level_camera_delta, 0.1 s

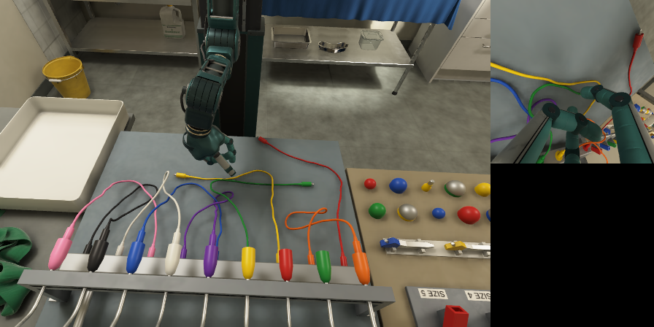R -33 609 461, 46 89 0, 89 -46 2, 34, tips 0 30 107, 20 12 152, -20 12 153. Base. Camera 1526, 2 79 61, 100 -3 0

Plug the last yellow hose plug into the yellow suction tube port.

R490494503500532496500t500500500i500500500m500500500
